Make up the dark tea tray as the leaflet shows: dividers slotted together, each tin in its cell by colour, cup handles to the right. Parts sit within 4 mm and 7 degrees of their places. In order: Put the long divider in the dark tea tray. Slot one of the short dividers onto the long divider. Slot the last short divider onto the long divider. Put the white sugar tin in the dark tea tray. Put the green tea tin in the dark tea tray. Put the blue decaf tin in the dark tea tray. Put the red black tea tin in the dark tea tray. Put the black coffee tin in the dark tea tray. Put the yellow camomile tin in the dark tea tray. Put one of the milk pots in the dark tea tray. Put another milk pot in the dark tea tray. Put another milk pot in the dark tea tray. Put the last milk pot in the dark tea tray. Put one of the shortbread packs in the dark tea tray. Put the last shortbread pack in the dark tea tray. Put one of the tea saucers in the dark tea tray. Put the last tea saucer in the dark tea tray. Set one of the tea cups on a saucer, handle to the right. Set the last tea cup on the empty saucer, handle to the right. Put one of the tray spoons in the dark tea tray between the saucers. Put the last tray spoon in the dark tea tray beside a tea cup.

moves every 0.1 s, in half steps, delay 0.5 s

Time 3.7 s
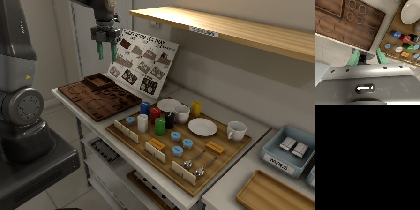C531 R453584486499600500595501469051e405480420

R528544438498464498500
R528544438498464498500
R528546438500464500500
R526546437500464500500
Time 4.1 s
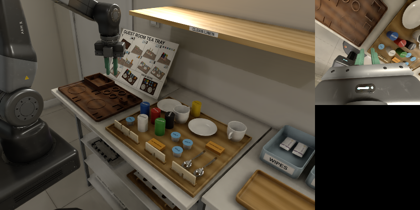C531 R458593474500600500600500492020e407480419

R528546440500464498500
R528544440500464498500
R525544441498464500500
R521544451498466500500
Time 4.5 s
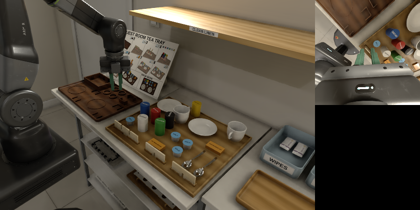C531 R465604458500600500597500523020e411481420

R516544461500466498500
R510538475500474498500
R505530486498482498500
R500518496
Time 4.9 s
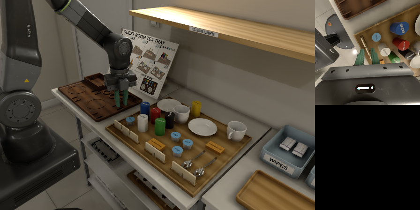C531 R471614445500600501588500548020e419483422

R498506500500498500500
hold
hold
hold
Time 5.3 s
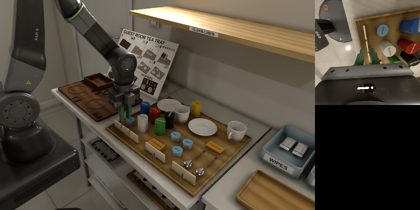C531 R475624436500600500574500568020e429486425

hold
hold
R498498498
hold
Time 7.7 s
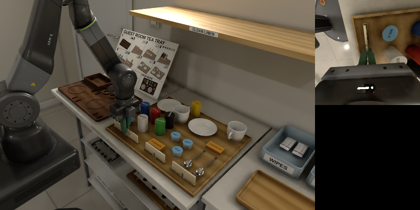C531 R475637436500600500571500570004e441492432

R479458543502500500500
R468470572
R457482592502500502500
R452492601
R452496603502500502500
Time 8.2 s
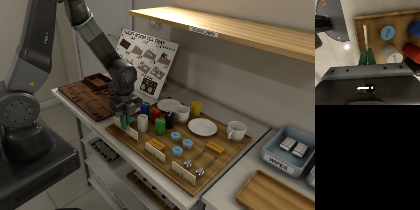C531 R475632437500600500571500570004e437490430

R452496605504502502500
R452496603
R454498603
R454498603502500502500
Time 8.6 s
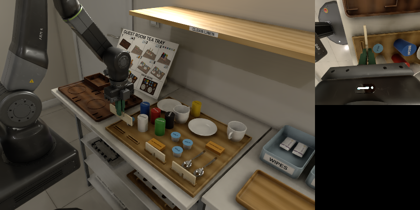C531 R468626451500600500571500570004e427487432

R452498603
R452496603504502502500
R454498603
R454498603502500502500
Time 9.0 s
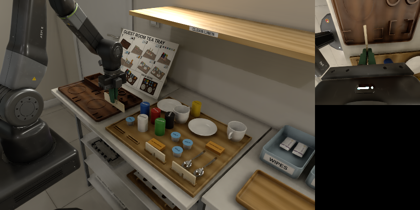C531 R457625476499600501572500570004e420488441

R454498603502500502500
R454496601
R454496601502500502500
R454496601504500502500
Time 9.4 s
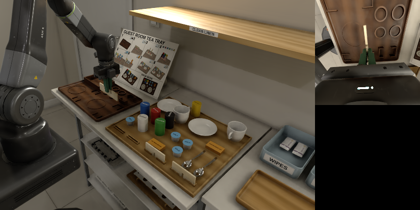C531 R447625499498600503572500569004e415492451

R454498601504502502500
R456500596
R463506578502500502500
R475508555
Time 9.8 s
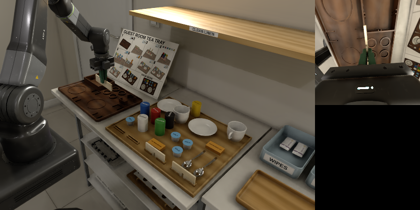C531 R437624522497600503572500569004e410497462

R488504527
hold
hold
R500498496
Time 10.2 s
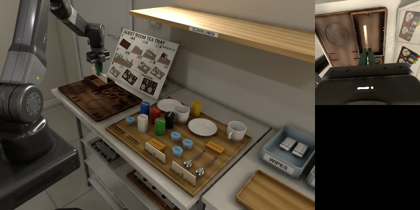C531 R427625544496600504573500569004e406505473

hold
hold
hold
hold
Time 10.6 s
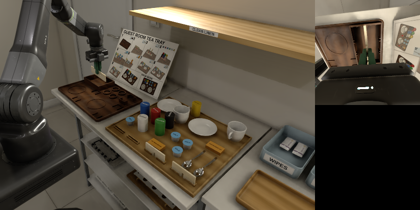C531 R425626549495600505573500569004e404509478

R502496496
hold
R500498496
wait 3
R500502498502500500500
R500508498
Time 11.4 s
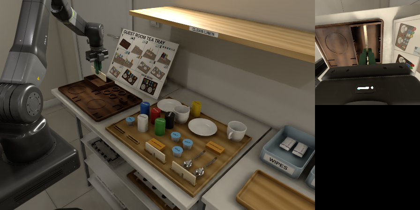C531 R425626549495600505573500569004e404509478

R500510498502500502500
R500508498
R500506496
R500506496
R502508494
R504510494
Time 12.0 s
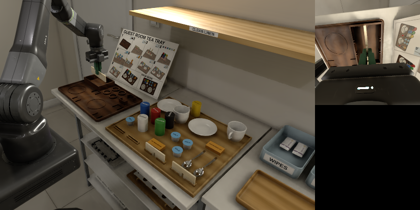C531 R425627549495600505573500569004e404509478

R502510496
R500508496498500498500
R500508498494500496500
R498508498492500494500
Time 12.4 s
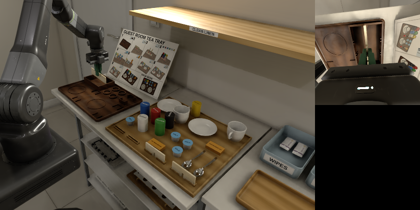C531 R425629549495600506573500569004e405510479

R498510500492500494500
R498508498496500496500
R500508498
R500508498
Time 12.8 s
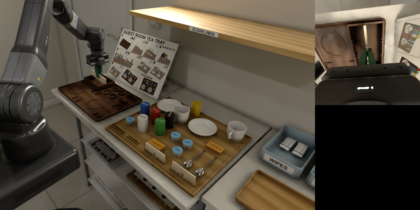C531 R425631549495600505573500569004e405511480

R500510498
R500510498
R500510496
R500508496
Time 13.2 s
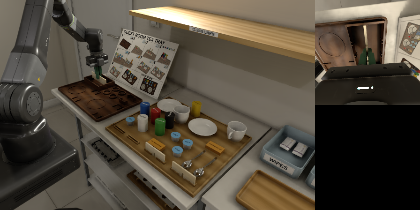C531 R425633549499600500573500569004e403514482

R500504498
hold
hold
R500498498500500500500
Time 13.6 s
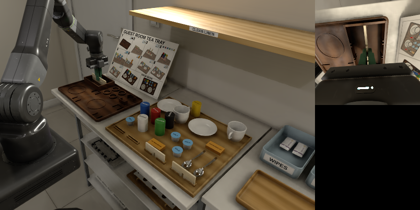C531 R425636549499600500573500569004e404515484

hold
hold
hold
R500498498500500500511
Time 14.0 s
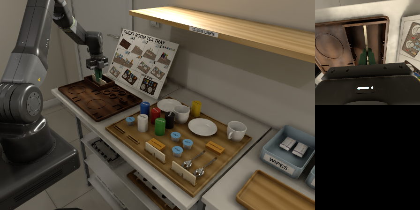C531 R425637549500600500573500569004e403516484

hold
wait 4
R500472496502500500500
R505444490
R516432465
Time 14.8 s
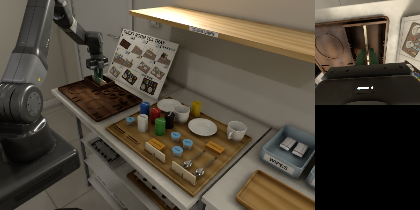C531 R425637549500600500573501569015e403516484

R532438440
R543456420
R552480407500500500503
R554494401
R554496401
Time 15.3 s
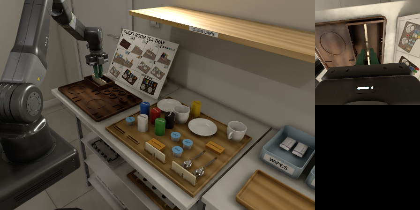C531 R425629548500600501573500569015e403512481

R552496401
R552496401
R552498399
R554498401498498500500
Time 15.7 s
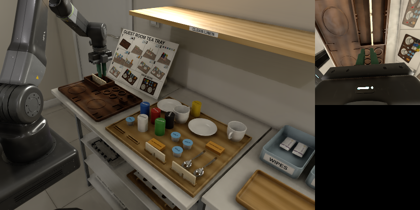C531 R435622530499600501573500569015e407501469

R554498401
R554498401
R552498401
R552496403500500498500
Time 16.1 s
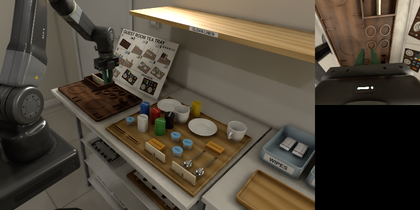C531 R447622509499600501573500569018e413495457

R552498403
R554498403
R554498403
R554498401498498498500
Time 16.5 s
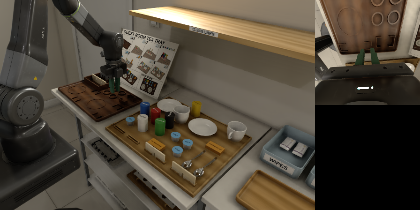C531 R459622487499600501572500569018e419490447

R554498401
R552498403
R554500403
R554502403
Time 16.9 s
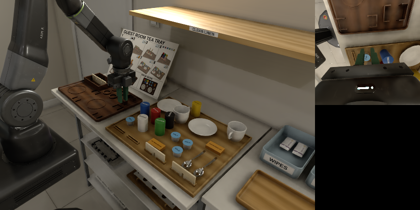C531 R470621466499600501572500569018e424488437

R554508403
R554514405
R554520405
R549524411498498500500
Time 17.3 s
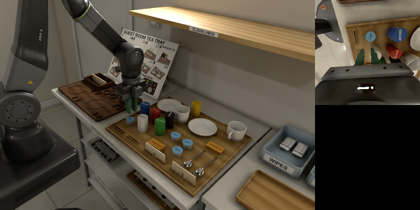C531 R480621447500600501571500570018e430487428

R540526428
R527526451
R513516477498500498500
hold
